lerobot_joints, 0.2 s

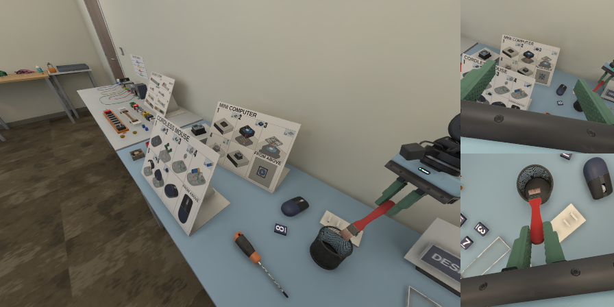R joints 127 63 -97 97 -64 90 -80, 474 -329 218, -14 32 -94, 92 40 0, 17. L joints 54 115 38 134 -65 55 41, 317 228 582, 87 -38 -32, -42 -90 -6, 110. Torso joints 427. Base. Camera 189 11 551, 79 10 -60, 13 -99 0
{"right_j1.pos": 126.7, "right_j2.pos": 63.5, "right_j3.pos": -97.3, "right_j4.pos": 96.7, "right_j5.pos": -64.2, "right_j6.pos": 89.6, "right_j7.pos": -79.8, "right_grip.pos": 16, "left_j1.pos": 54.1, "left_j2.pos": 114.8, "left_j3.pos": 38.5, "left_j4.pos": 134.4, "left_j5.pos": -65.1, "left_j6.pos": 55.3, "left_j7.pos": 41.0, "left_grip.pos": 100, "t1.pos": 427.1, "forward.pos": 0.0, "left.pos": 0.0, "turn_left.pos": 0.0}

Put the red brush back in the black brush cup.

{"right_j1.pos": 124.1, "right_j2.pos": 63.6, "right_j3.pos": -97.8, "right_j4.pos": 98.7, "right_j5.pos": -65.8, "right_j6.pos": 86.3, "right_j7.pos": -78.9, "right_grip.pos": 0, "left_j1.pos": 54.1, "left_j2.pos": 114.8, "left_j3.pos": 38.5, "left_j4.pos": 134.4, "left_j5.pos": -65.1, "left_j6.pos": 55.2, "left_j7.pos": 41.0, "left_grip.pos": 100, "t1.pos": 427.1, "forward.pos": 0.0, "left.pos": 0.0, "turn_left.pos": 0.0}
